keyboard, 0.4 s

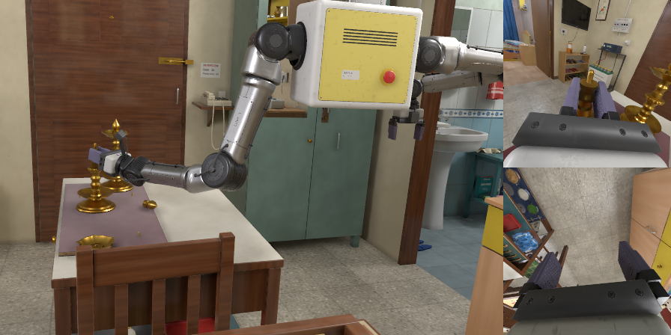R 575 271 1755, 0 100 0, 97 0 25, 94. L -485 363 1566, -90 -19 39, 40 0 92, 25. Base. Camera 560, 1 23 97, 100 -6 0

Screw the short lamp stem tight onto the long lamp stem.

L> z14
